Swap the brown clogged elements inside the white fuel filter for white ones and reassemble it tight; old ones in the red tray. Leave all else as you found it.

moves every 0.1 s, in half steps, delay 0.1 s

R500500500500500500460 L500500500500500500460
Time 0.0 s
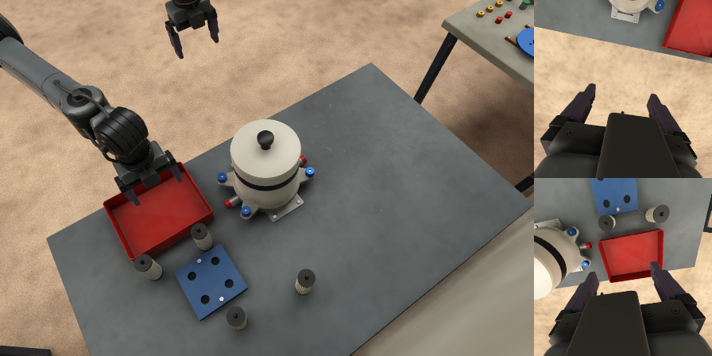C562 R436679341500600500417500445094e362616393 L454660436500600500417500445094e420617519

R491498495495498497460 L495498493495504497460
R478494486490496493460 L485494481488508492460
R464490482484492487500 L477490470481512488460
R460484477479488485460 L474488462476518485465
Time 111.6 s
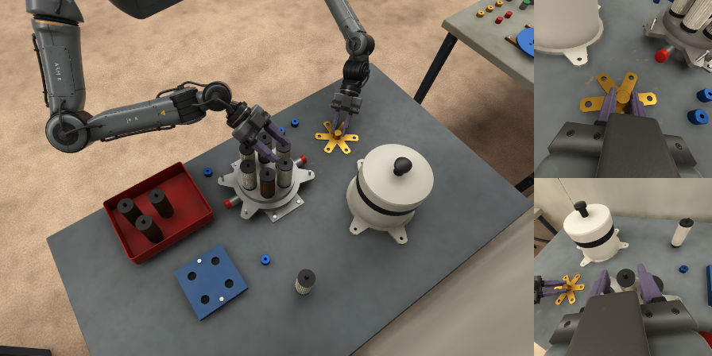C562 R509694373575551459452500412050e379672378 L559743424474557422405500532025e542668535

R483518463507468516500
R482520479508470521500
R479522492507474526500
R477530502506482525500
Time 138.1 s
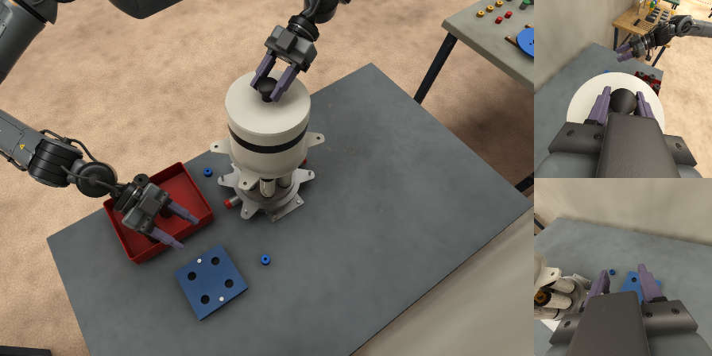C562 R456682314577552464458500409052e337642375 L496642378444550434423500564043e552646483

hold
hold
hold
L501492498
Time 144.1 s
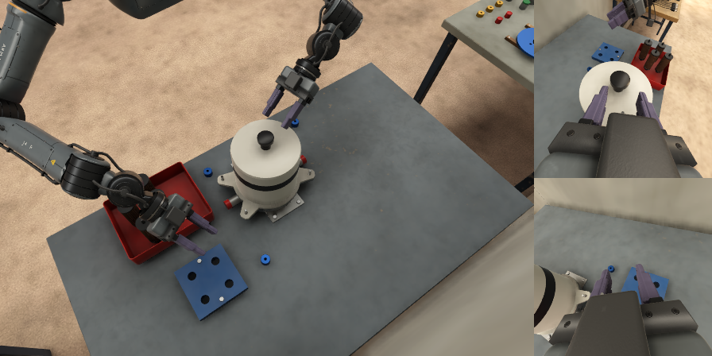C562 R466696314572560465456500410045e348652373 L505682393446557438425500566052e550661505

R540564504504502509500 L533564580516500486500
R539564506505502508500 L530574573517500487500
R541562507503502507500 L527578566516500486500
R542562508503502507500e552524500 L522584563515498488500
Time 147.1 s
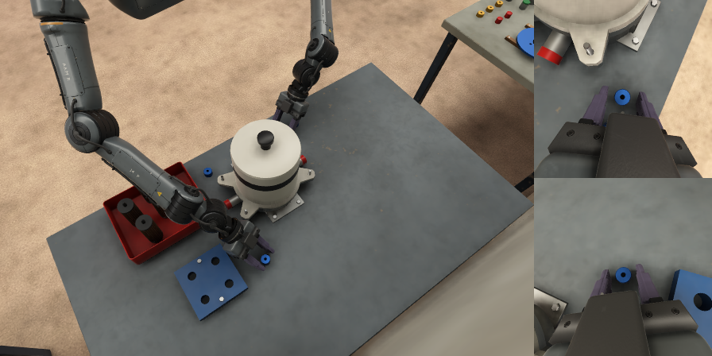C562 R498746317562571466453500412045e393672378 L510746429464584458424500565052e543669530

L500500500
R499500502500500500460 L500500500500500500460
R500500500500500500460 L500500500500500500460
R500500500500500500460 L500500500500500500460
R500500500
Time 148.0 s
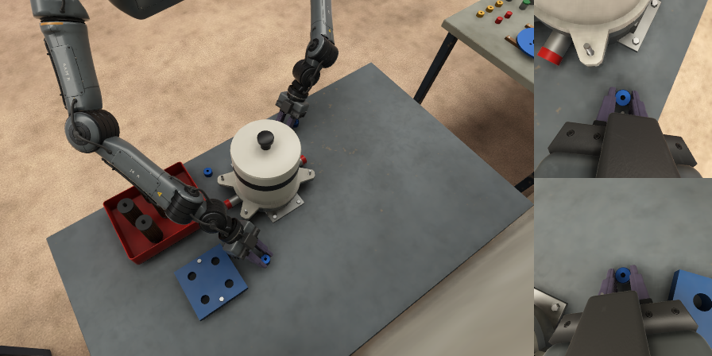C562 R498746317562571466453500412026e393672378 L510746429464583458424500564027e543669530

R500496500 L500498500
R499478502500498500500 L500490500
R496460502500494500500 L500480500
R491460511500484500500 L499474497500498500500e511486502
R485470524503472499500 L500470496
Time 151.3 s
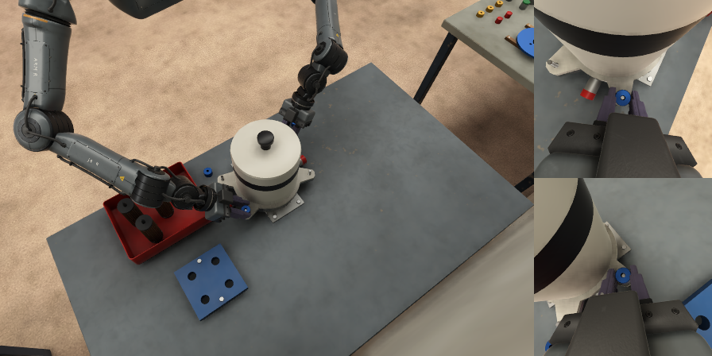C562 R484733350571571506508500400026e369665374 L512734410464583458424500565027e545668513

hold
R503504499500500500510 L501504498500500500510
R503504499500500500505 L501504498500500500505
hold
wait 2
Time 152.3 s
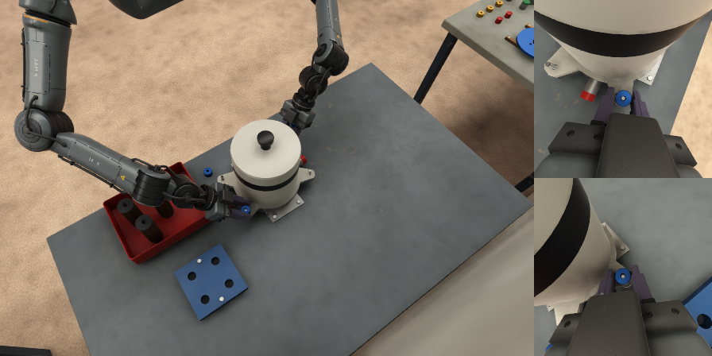C562 R485733350571571505507500400031e368666375 L512734410463583459425500566032e545668511

R515496502 L488498481
R501498513 L507498485500502500500
R478500512 L529500511
R465502504 L541500536
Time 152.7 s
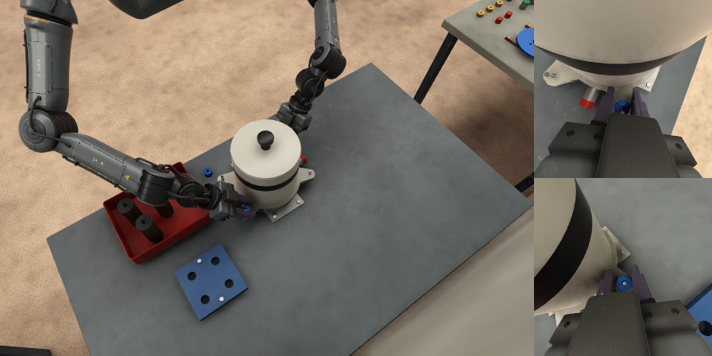C562 R487733351571570505507500400031e370666374 L510734407463583459425500567032e544669508

R474504493 L530500538
R495502485 L502500523
R520500487 L471500489
R534500495 L461502461
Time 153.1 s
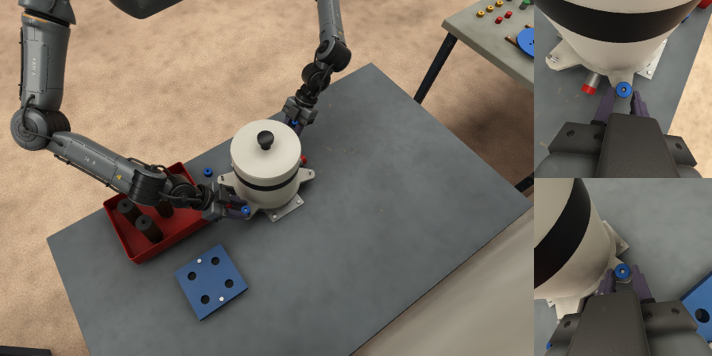C562 R483733350571570505507500400031e367665375 L514734413463583459425500566032e546667514

R527498505 L472502461
R506498513 L501500479
R480500513 L530500512
R465502504 L542500538
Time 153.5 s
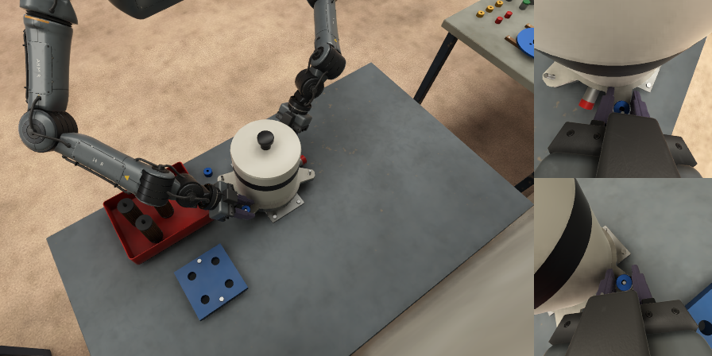C562 R487733351571571505507500400031e370666375 L510734406463583459425500567032e544669508

R475502494 L530500538
R497502486 L501500522
R520500487 L471500489
R534500495e534500491 L460500463
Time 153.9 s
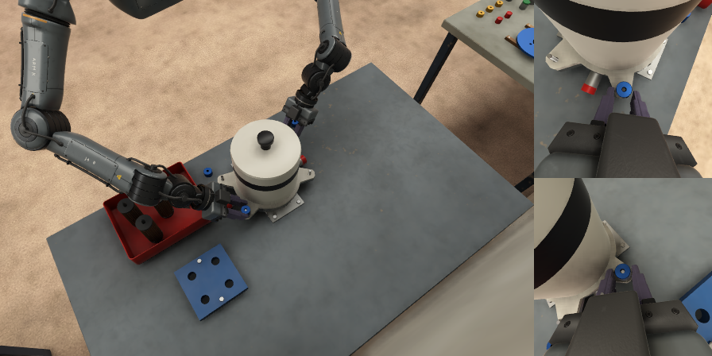C562 R483733350571570505507500400031e367665375 L514734413463583459425500566032e546667514

R526498504 L472500461
R503498514 L499500478
R480500513 L529500511
R467500503 L542502538
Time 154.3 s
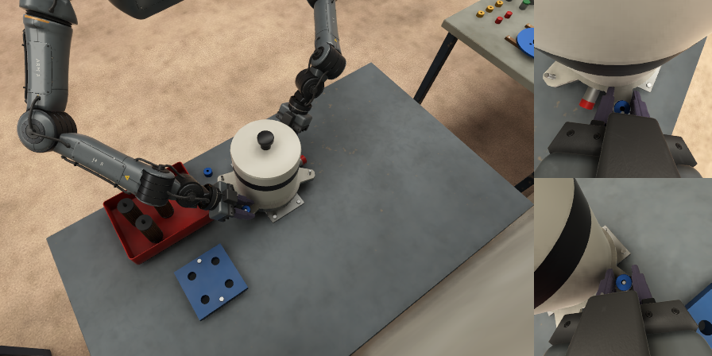C562 R487733351571571505507500400031e370666374 L510734406463583459425500567032e544669508

R475502494 L530500538
R495502485 L501500522
R518500486 L472500487
R534498495 L460502463
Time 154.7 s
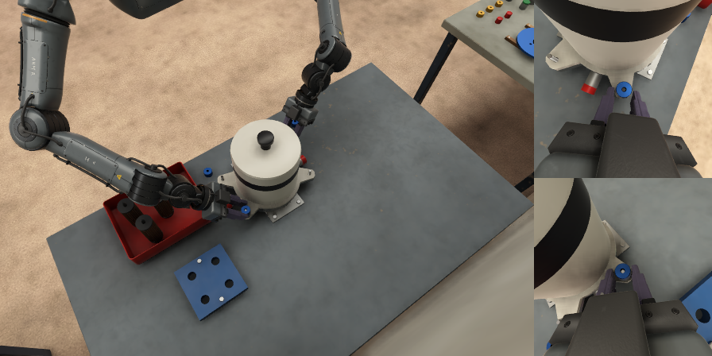C562 R483733350571570505507500400031e367665374 L514734413463583459425500566032e546668514

R527498505 L474500462
R506498513 L501500479
R480500513 L529500511
R465502504 L541502536
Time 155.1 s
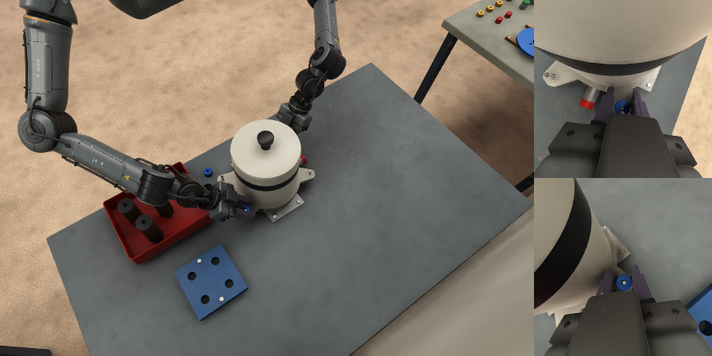C562 R487733351571571505507500400031e370666374 L510734406463583459425500567032e544669508

R475502494 L529500537
R497502486 L502500523
R521500485 L473500490
R534500495 L458502462
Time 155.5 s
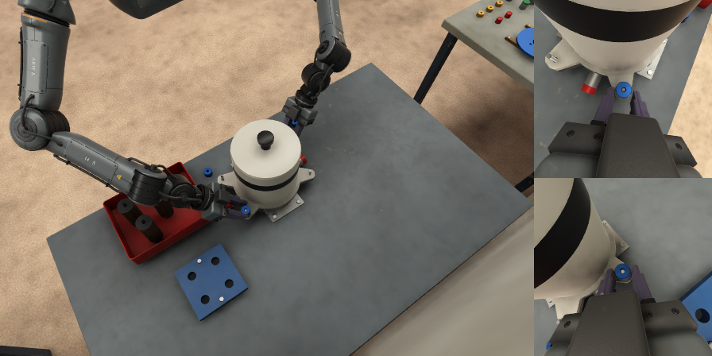C562 R483733350571570505507500400031e367665374 L514734413463583459425500566032e546668514

R526498504 L472502461
R503498514 L499500478
R480500513 L529500511
R465502504 L542500538
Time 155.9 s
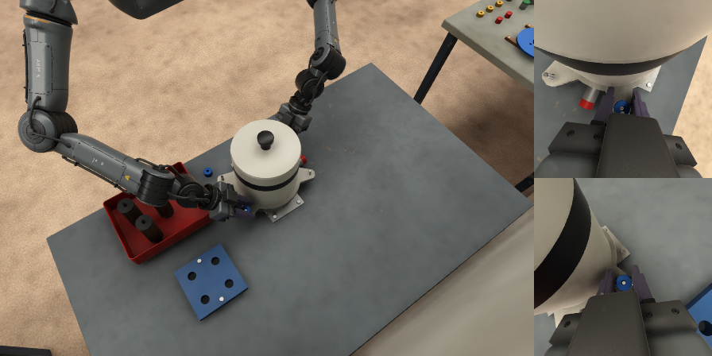C562 R487733351571571505507500400031e370666374 L510734406463583459425500567032e544669508

R475502494 L530500538
R495502485 L502498520
R521500485 L472500487
R534500495 L458500462
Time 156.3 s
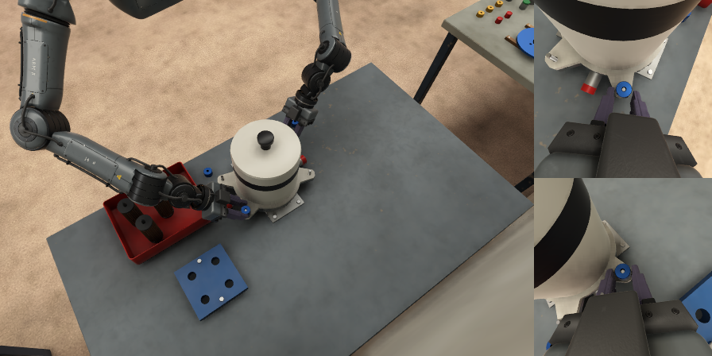C562 R483733350571570505507500400031e367665374 L514734413463583459425500566032e546668514

R526498504 L474502462
R505498515 L501500479
R480500513 L529500511
R465502504 L541500536
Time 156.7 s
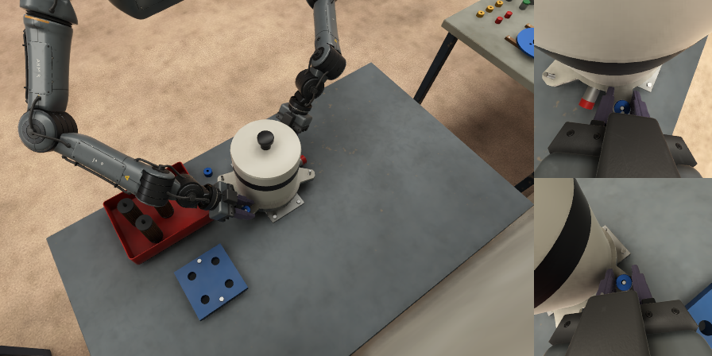C562 R487733351571571505507500400031e370666374 L510734407463583459425500567032e544669508

R475504494 L529500537e515484536
R497502486 L501500522
R521500485 L474500488
R534500495 L460500463
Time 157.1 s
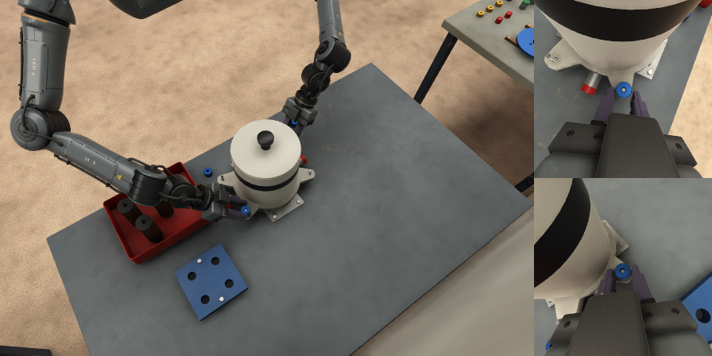C562 R483733350571570505507500400031e367665375 L514734413463583459425500566032e546667514

R526498504 L472500461
R506498513 L501500479
R480498513 L530500512
R465502504 L542502538
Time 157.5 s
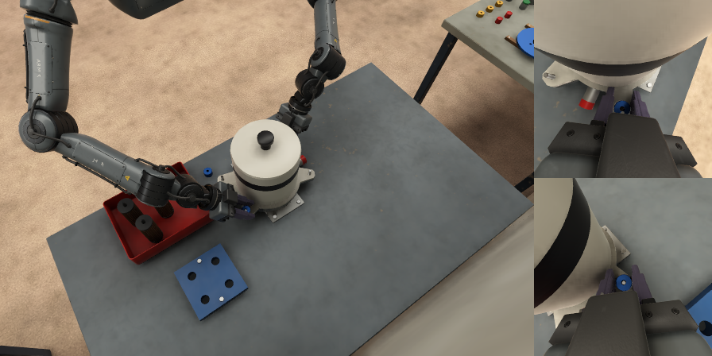C562 R487733351571571505507500400031e370666375 L510734406463583459425500567032e544669508

R475502494 L529500537
R495502485 L502500520
R518500486 L472500487
R534500495 L460500463
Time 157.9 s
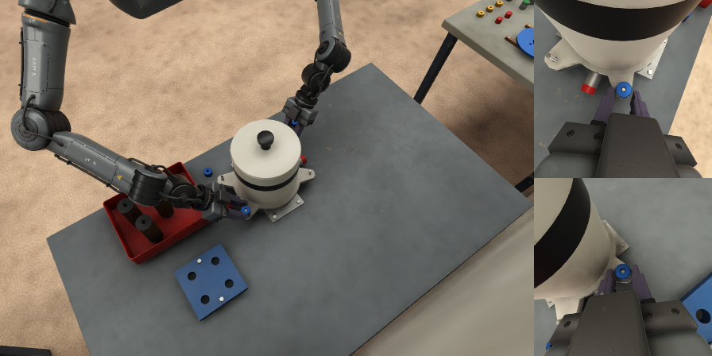C562 R483733350571570505507500400031e367665375 L514734413463583459425500566032e546667514

R527498505 L474500462
R506498513 L499500478
R480500513 L527502510
R465502504 L541502536
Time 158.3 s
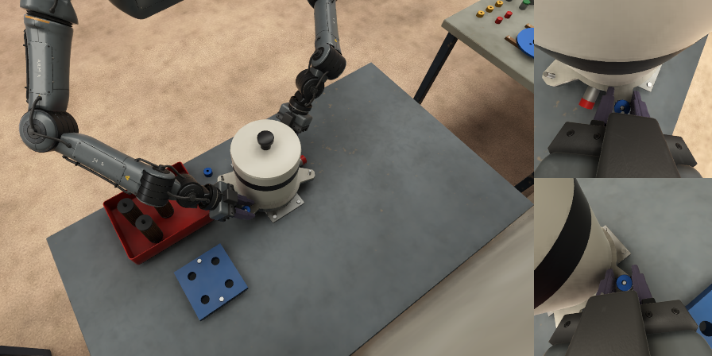C562 R487733351571571505507500400031e370667375 L510734407463583459426500567032e544669508

R475502494 L532500539
R500502486 L506498525
R523498486 L473498490
R532498494 L459500460
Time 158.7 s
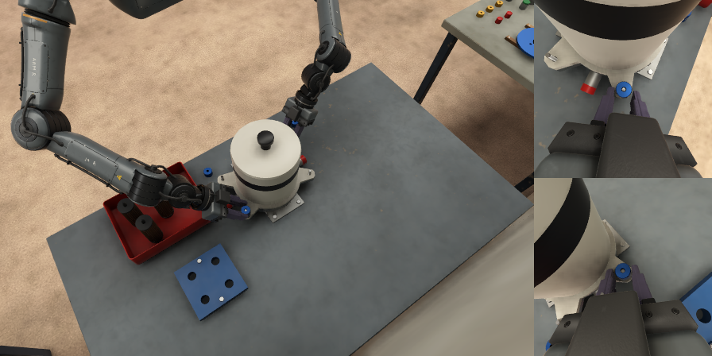C562 R483734350571570505507500400031e367666375 L514734413463583459425500566032e546667514

R526498504 L471502460
R504498512 L499502476
R480500513e477494499 L529500511
R466502505 L542500538
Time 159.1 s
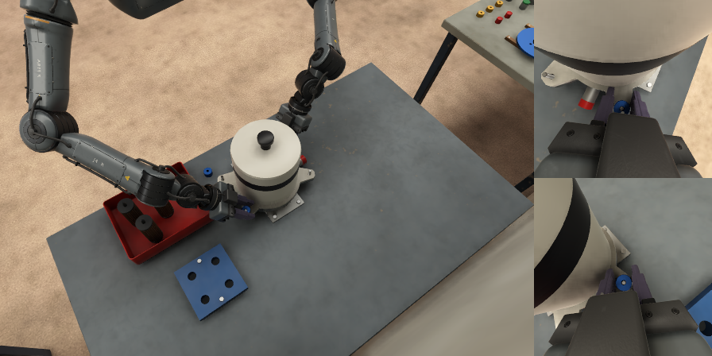C562 R487733351571571505507500400031e370667375 L510735406463583459425500567032e544669508

R475502494 L532500539
R497502486 L506498525
R521500485 L473498490
R533500493 L460500463
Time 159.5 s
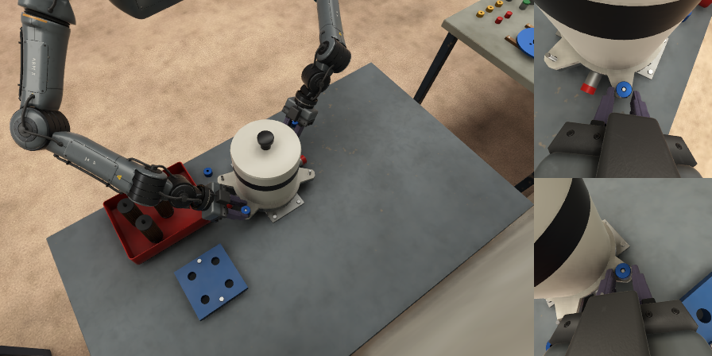C562 R483734350571570505507500400031e367665374 L515735413463583459425500566032e546668514

R515498498 L477502476
R490498501 L506502502500498500500
R485498502 L515500510500484500500
R492500502 L507500504500474500500
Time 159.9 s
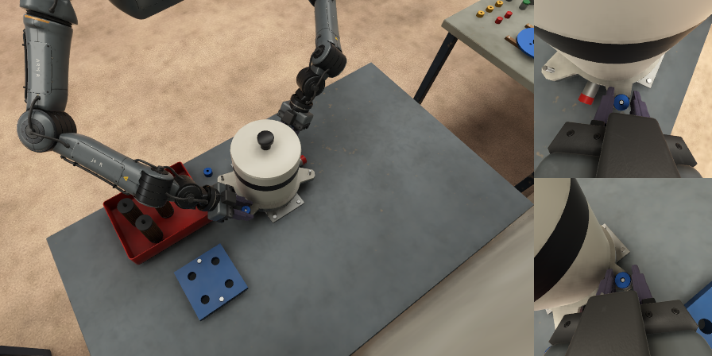C562 R486734350571571505507500400031e369666374 L512735409464584458424500566032e545669511

L502500501500480500500
hold
L501500498
hold
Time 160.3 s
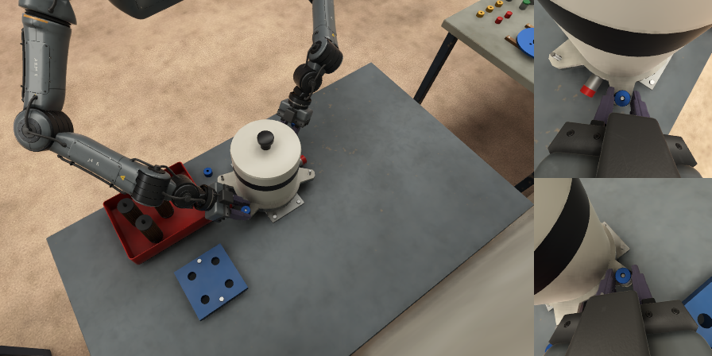C562 R484734350571571505507500400031e368666374 L512734410470583454417500555032e544670515

hold
hold
L500500500500486500500
L501500498500472500500
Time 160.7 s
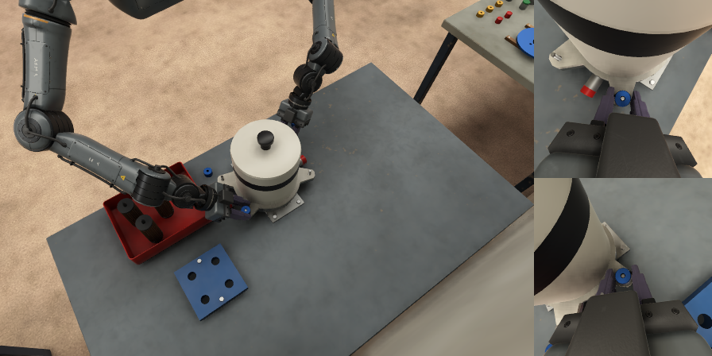C562 R484734350571571505507500400031e368666374 L513734410471583454416500554032e544670515

L500500500500478500500
hold
hold
hold
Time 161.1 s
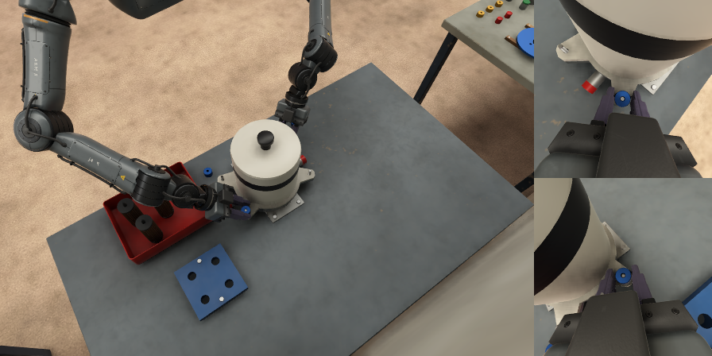C562 R484734350571571505507500400031e368666374 L513734410477583450410500543032e542671518

L499502502
hold
R507500497
R517500492
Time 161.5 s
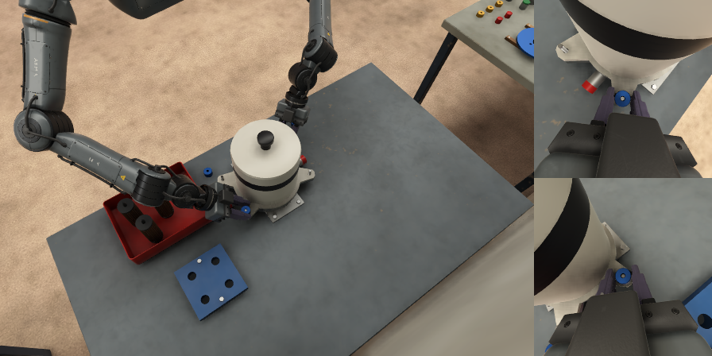C562 R485734350571571505507500400031e368666374 L513735410477584450410500543032e542671518

R520498498
R511498509
R491498514
R467502508
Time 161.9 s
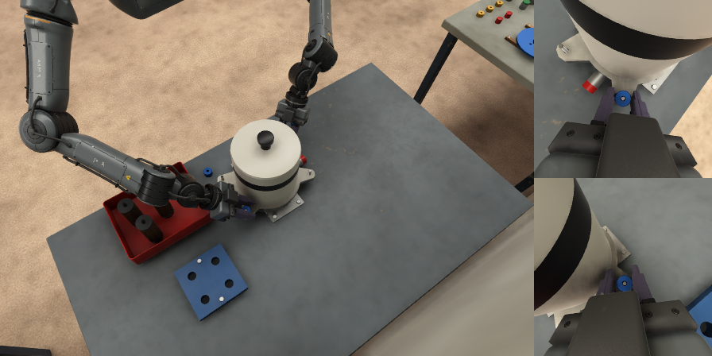C562 R488733351571570505507500400031e371666374 L513735410477584450410500543032e542671518

R463504498
R479504489
R505502484
R532498490
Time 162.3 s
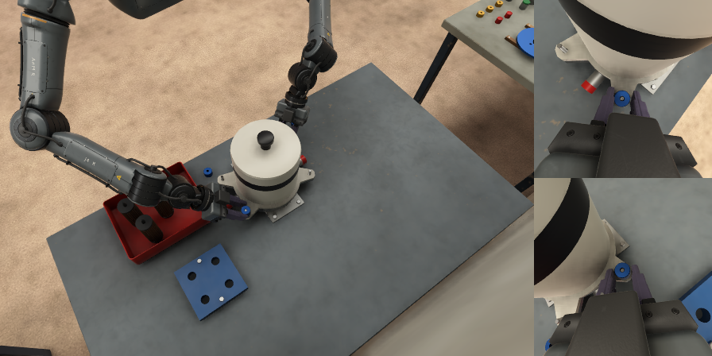C562 R482734350571571505507500400031e366665375 L512735410476584450410500543032e542671518

R535498501
R521498511
R494498513
R469502509
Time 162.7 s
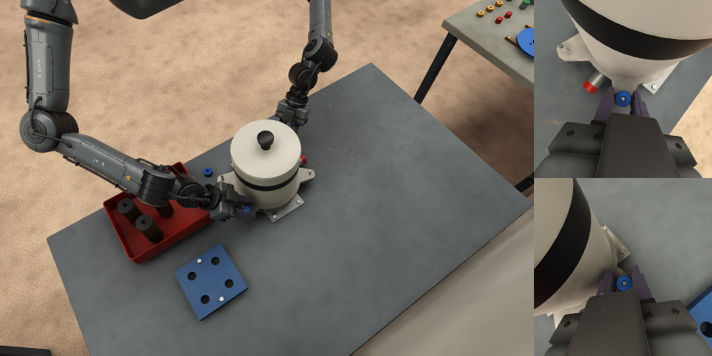C562 R487733351571570505507500400031e371666374 L513734409477583450410501543032e542671518

R463502498
R479502489
R505502484
R532500490
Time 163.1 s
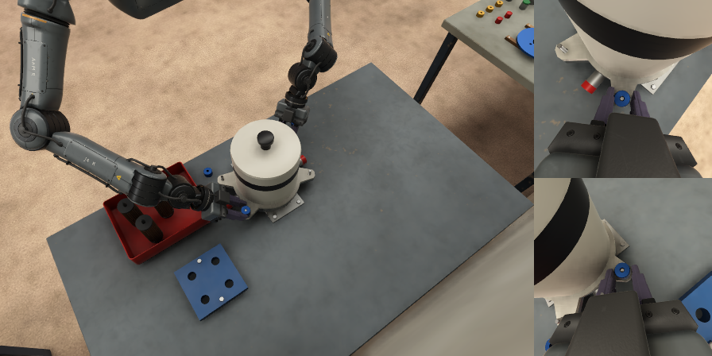C562 R482734350571571505507500400031e366665375 L512735410476584450410500543032e542671518

R536498499
R521496511
R494498513
R469502509
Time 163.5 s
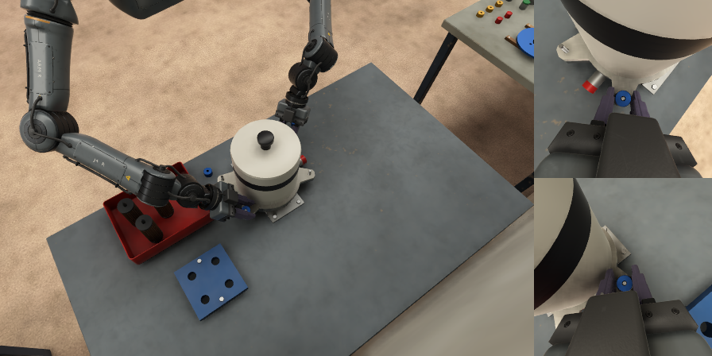C562 R488733351571570505507500400031e371667375 L513734409477583450410500543032e542671518

R462502500
R475504487
R502502485 L499500502
R532498490
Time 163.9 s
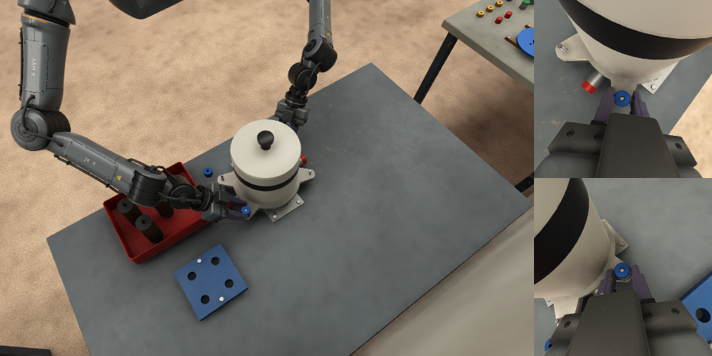C562 R482734350571571505507500400032e366666375 L512735410476584450410500543032e542671518

R533496497
R509496501
R491498504498494499500
R489502503499478502500
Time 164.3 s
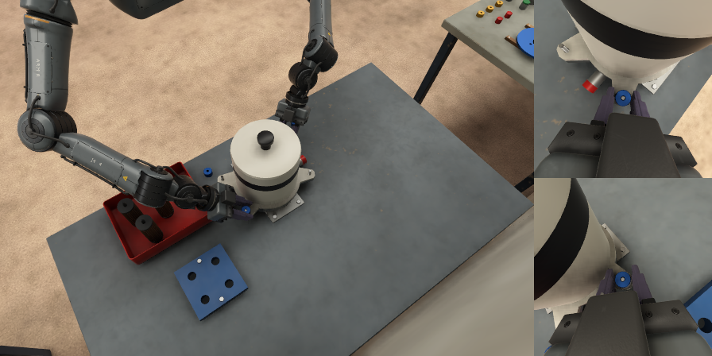C562 R485734350571570506508500400031e370666375 L513734410477584450410500543032e542671518

R497502501499466502500
R503498499500462500500
R502498501500472500500
R499498502500488500500
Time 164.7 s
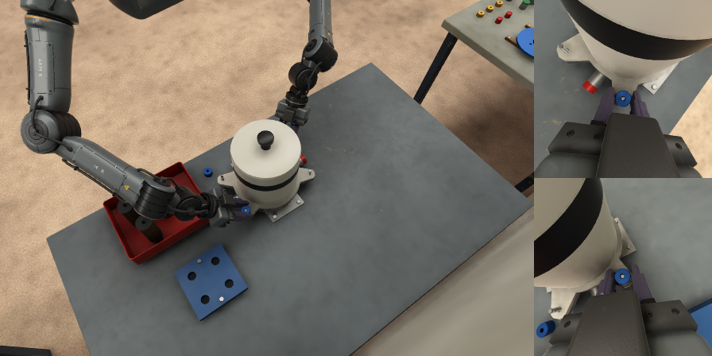C562 R485734350567571522531500405031e375663371 L513734410477584450410501543032e542671518

hold
hold
hold
R501500498500500500469 L500500500500500500469
L500500500
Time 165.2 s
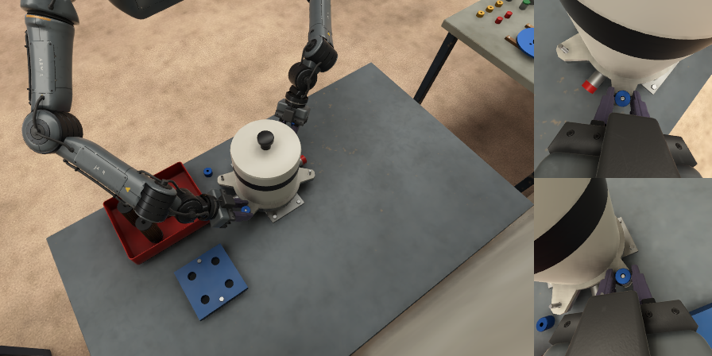C562 R484734350567571524534500406031e377662370 L513734410477584450410500543032e542671518

hold
hold
hold
hold
